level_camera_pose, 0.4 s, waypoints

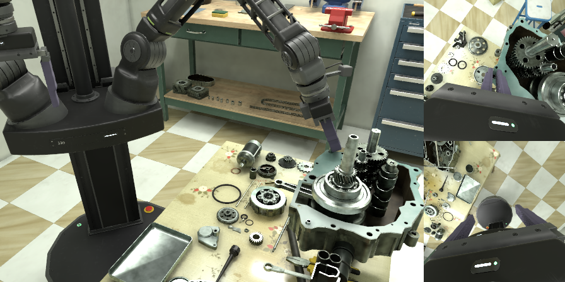R -385 301 632, 0 100 0, -95 0 -31, 110. L 306 476 744, 43 90 -7, -15 0 -99, 11. Camera 1421, -1 53 85, 100 1 0
R404575408500600500405500469110 L576619436543590493485500401011

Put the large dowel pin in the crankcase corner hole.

L576620436543590493485500401000
